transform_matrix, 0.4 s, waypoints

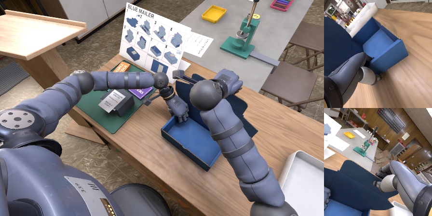R 602 16 294, 30 3 -95, 95 10 30, 0, tips 15 39 124, 22 51 124, 4 51 125, -12 52 122, -27 55 109. L 527 142 17, 2 -1 -100, -7 100 -1, 10, tips 15 -38 124, 21 -63 124, 4 -65 125, -12 -62 121, -27 -64 109. Base. Camera 213 -135 794, 34 41 -85, 73 -68 -4
right matrix: -0.105 0.947 0.303 0.602 0.994 0.099 0.033 0.016 0.002 0.304 -0.953 0.294; gripper: 0.000; thumb: 0.015 0.039 0.124; index: 0.022 0.051 0.124; middle: 0.004 0.051 0.125; ring: -0.012 0.052 0.122; little: -0.027 0.055 0.109
left matrix: -0.997 -0.069 0.024 0.527 -0.069 0.998 -0.006 0.142 -0.023 -0.008 -1.000 0.017; gripper: 0.010; thumb: 0.015 -0.038 0.124; index: 0.021 -0.063 0.124; middle: 0.004 -0.065 0.125; ring: -0.012 -0.062 0.121; little: -0.027 -0.064 0.109
base: 0.000 0.000 0.000

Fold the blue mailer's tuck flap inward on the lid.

right matrix: -0.096 0.845 0.526 0.593 0.995 0.080 0.053 0.016 0.003 0.528 -0.849 0.292; thumb: 0.019 0.070 0.109; index: 0.020 0.039 0.118; middle: 0.005 0.042 0.121; ring: -0.012 0.048 0.120; little: -0.027 0.053 0.109
left matrix: -0.997 -0.068 0.027 0.527 -0.068 0.998 0.003 0.144 -0.027 0.002 -1.000 0.011; thumb: 0.015 -0.040 0.123; index: 0.021 -0.064 0.125; little: -0.027 -0.063 0.109
